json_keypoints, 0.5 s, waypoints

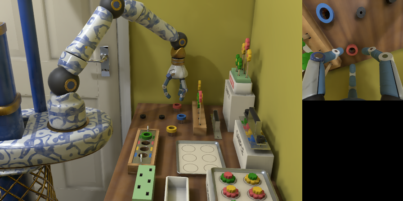R 537 157 80, -1 0 -100, -35 94 1, 53, tips 0 -35 147, 30 17 147, -30 17 147. Base. Camera 155 -1160 608, 18 91 -38, 98 -20 0
{"arm": {"points": [538.0, 156.7, 199.7, 549.6, 122.9, 79.4, 524.0, 191.2, 79.9], "thumb": [0.0, -34.6, 146.8], "index": [29.7, 17.3, 146.6], "middle": [-30.0, 17.0, 146.7]}, "base": [0.0, 0.0, 0.000]}

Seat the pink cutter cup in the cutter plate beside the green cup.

{"arm": {"points": [542.1, 158.2, 155.2, 553.7, 124.2, 35.0, 528.0, 192.9, 35.5], "thumb": [0.0, -34.7, 146.7], "index": [30.1, 17.6, 146.5], "middle": [-30.4, 16.8, 146.9]}, "base": [0.3, 0.2, 0.000]}
